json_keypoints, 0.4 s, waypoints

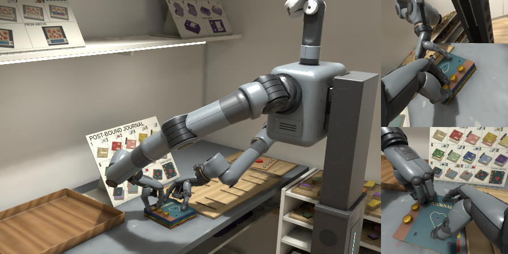R 448 182 46, 9 52 -85, 97 -23 -4, 55, tips 19 -3 123, 28 93 125, 6 44 74, -13 41 65. L 489 261 50, -4 -5 -100, 45 89 -6, 12, tips 20 -30 123, 24 -58 125, 6 -60 123, -13 -40 59. Base. Camera -516 1480 806, 55 -79 -27, -82 -58 3
{"right": {"points": [438.2, 120.3, 148.5, 412.1, 190.7, 47.8, 484.8, 173.5, 44.7], "thumb": [19.3, -2.7, 123.3], "index": [27.8, 93.2, 125.4], "middle": [5.6, 43.9, 73.7], "ring": [-13.2, 40.6, 65.4]}, "left": {"points": [493.3, 267.0, 170.1, 496.3, 275.3, 49.3, 481.7, 246.5, 51.3], "thumb": [19.9, -30.1, 123.1], "index": [24.4, -57.6, 125.3], "middle": [5.6, -60.4, 123.4], "ring": [-13.3, -40.0, 58.6]}, "base": [0.0, 0.0, 0.000]}

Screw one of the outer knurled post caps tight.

{"right": {"points": [440.1, 120.2, 141.2, 415.1, 189.2, 39.5, 485.4, 172.2, 36.5], "thumb": [16.5, -0.6, 123.5], "index": [27.5, 92.9, 125.3], "middle": [5.6, 43.9, 73.8], "ring": [-13.2, 40.6, 65.5]}, "left": {"points": [492.9, 269.8, 161.1, 501.2, 289.1, 39.9, 476.6, 240.9, 42.6], "thumb": [17.8, -20.6, 123.5], "index": [26.0, -74.3, 124.3], "middle": [5.6, -72.2, 124.4], "ring": [-13.2, -39.9, 62.7]}}
